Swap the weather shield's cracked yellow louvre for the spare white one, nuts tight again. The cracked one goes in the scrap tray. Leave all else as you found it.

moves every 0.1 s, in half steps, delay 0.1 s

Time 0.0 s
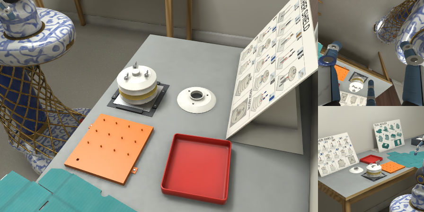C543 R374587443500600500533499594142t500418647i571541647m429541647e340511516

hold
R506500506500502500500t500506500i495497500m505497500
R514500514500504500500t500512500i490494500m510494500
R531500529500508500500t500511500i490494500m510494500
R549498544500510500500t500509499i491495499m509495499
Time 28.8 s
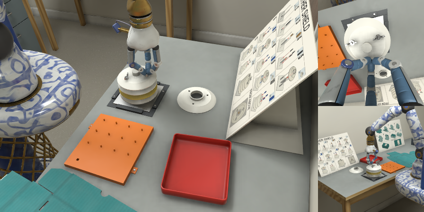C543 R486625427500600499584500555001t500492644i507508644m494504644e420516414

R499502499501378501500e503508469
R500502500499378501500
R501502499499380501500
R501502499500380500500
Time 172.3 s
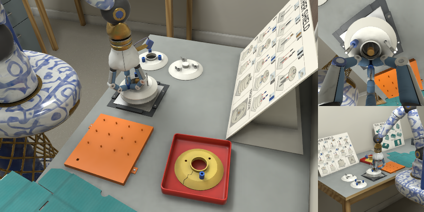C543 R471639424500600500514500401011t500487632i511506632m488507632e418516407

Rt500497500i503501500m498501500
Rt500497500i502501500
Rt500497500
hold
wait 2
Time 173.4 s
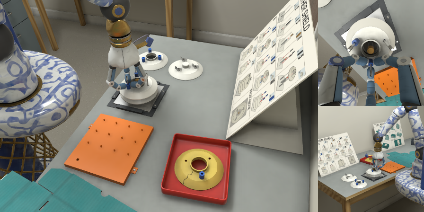C543 R471636424500600500514500401017t500483632i514507632m486508632e416515408

R499446501m499501500
R500458500
R501474499
R506490489500496500500
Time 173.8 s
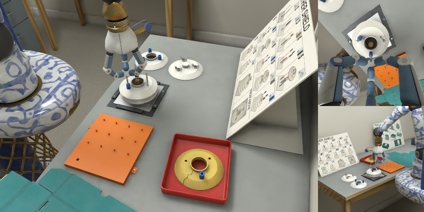C543 R471625424500600500514500401018t500483632i515508632m485508632e408512412

R514496477500492500500
R527500456499486501500
R540500435499480501500
R554500415500472500500e534524441
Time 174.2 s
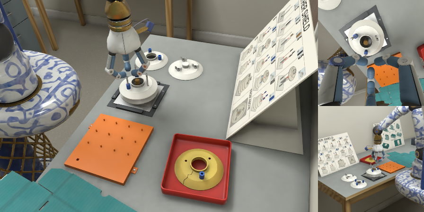C543 R474624419500600499520500402018t500483632i515508632m485509632e410513410

R563500401500464500500
R567500391500458500500
R568500390499452499500
R567500391499450499500
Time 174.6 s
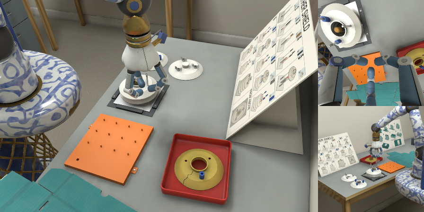C543 R487624399499600500544501410018t500483632i515508632m485509632e418519396

R568502393499450499500
R570510391499452499500
R568520393499456499500e547576437
R567540394497460500500e554590441
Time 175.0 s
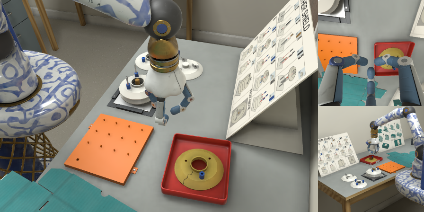C543 R502625376499600501573501432018t500483632i515508632m485509632e427531382

R567558397497466497500
R557564415497476497500
R541558437497484497500
R527538462497490497500
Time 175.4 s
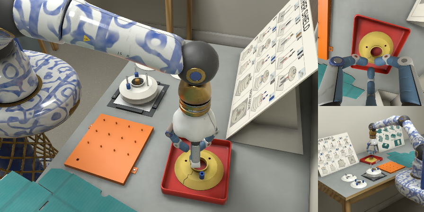C543 R515635355499600501587501451018t500483632i515508632m485509632e438552371

R514520480499494499500
R506506494
R503502500
hold
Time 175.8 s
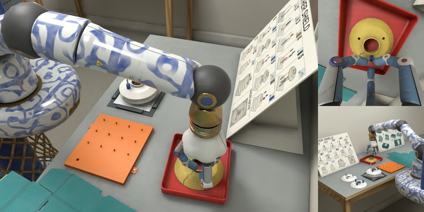C543 R519641349500600501590501456018t500483632i515508632m485509632e443559370

hold
hold
R501504501
R503510500
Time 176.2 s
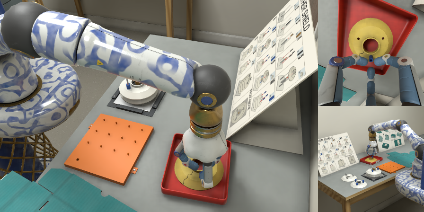C543 R519641349500600500590500456018t500483632i515508632m485509632e443559370

R503520500
R501526501
R500522500
R500514500t500502500i498499500m502499500
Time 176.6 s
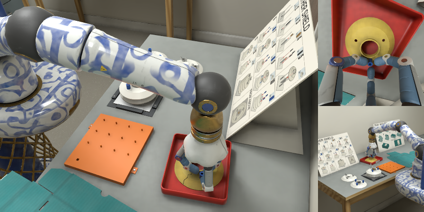C543 R519645350500600501590500456018t500483632i515508632m485509632e443561370

Rt500504500i496498500m504498500
R500502500t500504500m504498500
Rt500504500i496498500m504498500
Rt500504500i496498500m504497500
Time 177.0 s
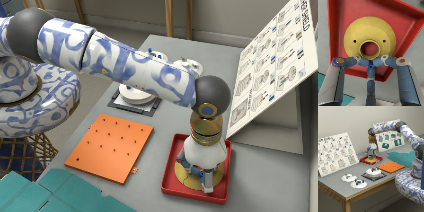C543 R520647349500600500590500456011t500487632i511507632m488507632e444562370

Rt500499500i500499500m500499500
Rt500501499i498499498m503498498
Rt500502498i496498497m504497496
hold
Rt500503498m504498497
